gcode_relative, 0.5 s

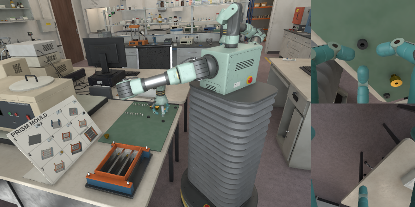R 285 -301 372, 0 0 -100, 72 70 0, 142, tips 0 -82 147, 71 41 147, -71 41 147. L 309 265 67, 0 0 -100, 81 59 0, 32, tips 0 30 135, 19 -11 131, -18 -11 131. Base. Camera -598 861 692, 76 -47 -44, -55 -84 -6

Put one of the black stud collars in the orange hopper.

T1 G91 G1 X-0.4 Y0.0 Z0.1
T2 G91 G1 X-0.1 Y-3.0 Z-2.8 A0.0 B0.0 C0.0 S33.4
T2 M100 (thumb) 0.0 -4.6 -0.3
T2 M100 (middle) 0.5 -0.2 1.4
